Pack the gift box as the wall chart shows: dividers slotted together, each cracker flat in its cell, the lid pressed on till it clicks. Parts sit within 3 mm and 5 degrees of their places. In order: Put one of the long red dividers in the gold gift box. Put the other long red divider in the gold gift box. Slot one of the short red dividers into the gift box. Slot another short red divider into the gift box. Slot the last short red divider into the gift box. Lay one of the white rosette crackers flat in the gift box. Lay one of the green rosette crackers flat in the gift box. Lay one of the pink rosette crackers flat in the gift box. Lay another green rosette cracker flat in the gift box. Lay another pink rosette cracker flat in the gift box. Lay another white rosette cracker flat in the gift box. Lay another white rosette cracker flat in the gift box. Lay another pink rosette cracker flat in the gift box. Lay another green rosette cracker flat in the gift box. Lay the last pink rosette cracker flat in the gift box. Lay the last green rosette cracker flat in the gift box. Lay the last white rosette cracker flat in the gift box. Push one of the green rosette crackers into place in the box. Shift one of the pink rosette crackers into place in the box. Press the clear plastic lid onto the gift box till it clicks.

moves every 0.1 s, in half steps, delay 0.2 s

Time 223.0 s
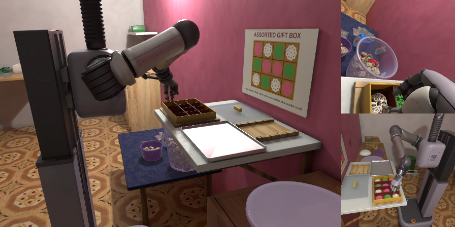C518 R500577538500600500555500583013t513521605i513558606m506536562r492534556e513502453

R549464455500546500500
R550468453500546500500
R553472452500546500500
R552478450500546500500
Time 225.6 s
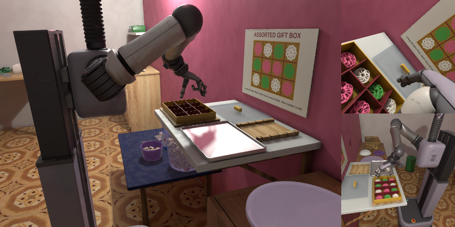C518 R523567517500600501596500528080t513490603i520587605m505588606r492534556e514494441

R560512510i500490499m500488500
R579514512498500499500t500511500i500489500m500488501
R597516516498498499500t500512500i500487500m500488500
R607520517t500513500i500488500m500488500
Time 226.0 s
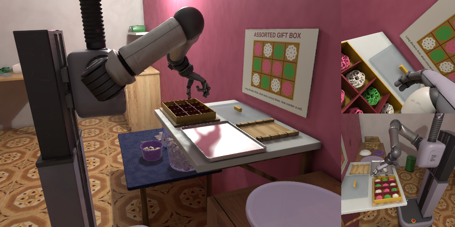C518 R529569518500600500596500528056t513505605i520574605m505574605r492534556e515496441

R615520519t500502500i500499500m500498500
R620522519t500503500i500499500m500498500r500500498
R617522520t500503500i500497500m500496500r500500499
R612524517i500495500r500500501
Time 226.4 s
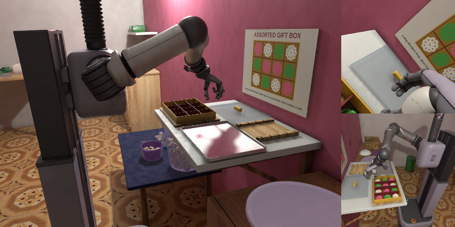C518 R550573521500600499596501529036t513515605i520564605m505564606r492534555e518504443

R598524515501498498500t500502500i500499500m500499500r500500501
R582524514t500505499i500498500m500498499r500500499
R564520511t500502500r500500499
R549516509t500504499i500497499m500497499r500500498
